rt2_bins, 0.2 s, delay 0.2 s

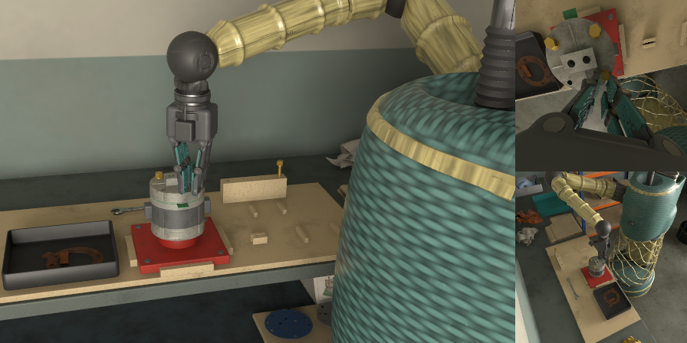R 588 2 177, 1 1 -100, -84 -54 -1, 12. Base. Camera -247 658 642, 66 -65 -38, -69 -72 3

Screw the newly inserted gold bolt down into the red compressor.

0 124 123 128 128 128 206 194 128 128 128
